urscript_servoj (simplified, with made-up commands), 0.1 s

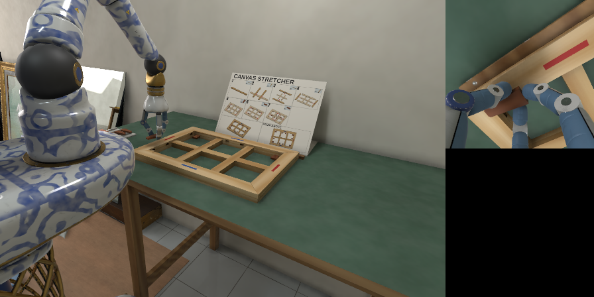R joints -40 39 -29 115 36 35 50, 453 127 67, -2 4 -100, 45 -89 -4, 18, tips 0 -20 147, 11 6 148, -16 10 148. Torso joints 589. Base. Camera -218 -581 404, 79 49 -38, 54 -84 3
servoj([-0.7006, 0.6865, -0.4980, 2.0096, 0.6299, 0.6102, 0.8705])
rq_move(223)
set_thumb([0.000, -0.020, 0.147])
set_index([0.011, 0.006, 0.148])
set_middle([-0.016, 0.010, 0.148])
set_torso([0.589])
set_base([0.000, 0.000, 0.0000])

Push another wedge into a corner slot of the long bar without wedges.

servoj([-0.6413, 0.6837, -0.5359, 2.0609, 0.6867, 0.5873, 0.9367])
rq_move(250)
set_thumb([0.000, -0.019, 0.147])
set_index([0.009, 0.005, 0.146])
set_middle([-0.014, 0.008, 0.147])
set_base([0.000, 0.000, -0.0001])
